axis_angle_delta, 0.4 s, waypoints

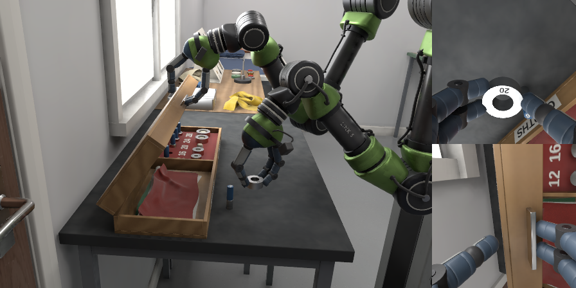R 608 33 234, 53 -1 -85, -85 1 -53, 33, tips 0 -14 146, 12 37 147, -12 37 147. L 411 219 91, 7 -12 -99, 87 49 0, 29, tips 0 24 145, 12 -22 146, -12 -23 147. Base. Camera 471 975 464, 3 -93 -36, -100 -5 3

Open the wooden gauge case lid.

right position: 0.3 0.0 0.2; rotation: 0.10 0.99 -0.01 0.9; gripper: 2.5; thumb: 0.0 0.8 0.0; index: 0.0 -0.2 0.0; middle: 0.0 -0.1 0.0
left position: 0.0 0.0 0.0; gripper: 1.4; thumb: 0.0 -1.5 -0.5; index: 0.0 1.3 -0.4; middle: 0.0 1.2 -0.4
base: 0.0 0.0 0.0
